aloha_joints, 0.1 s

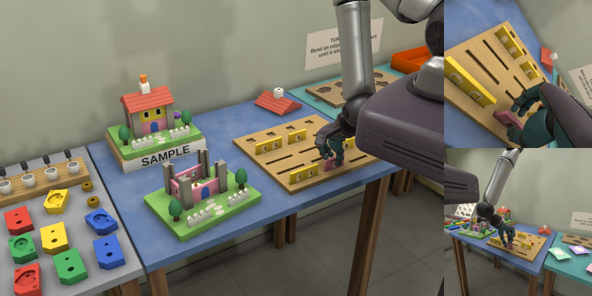R joints 22 75 7 131 16 -66 -25, 343 -109 34, -7 -27 -96, 97 -25 0, 24, tips 15 27 124, 24 67 125, 6 66 125, -10 40 66, -21 39 59. Torso joints 861. Base. Camera -181 748 671, 64 -56 -52, -67 -74 -4
[0.386, 1.313, 0.122, 2.282, 0.273, -1.160, -0.441, 0.25, 0.015, 0.027, 0.124, 0.024, 0.067, 0.125, 0.006, 0.066, 0.125, -0.010, 0.040, 0.066, -0.021, 0.039, 0.059, 0.861, 0.000, 0.000, 0.000]

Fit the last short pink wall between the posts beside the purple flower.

[0.385, 1.313, 0.123, 2.281, 0.274, -1.159, -0.442, 0.22, 0.015, 0.030, 0.124, 0.024, 0.064, 0.125, 0.006, 0.064, 0.125, -0.010, 0.040, 0.066, -0.021, 0.039, 0.059, 0.861, 0.000, 0.000, 0.000]
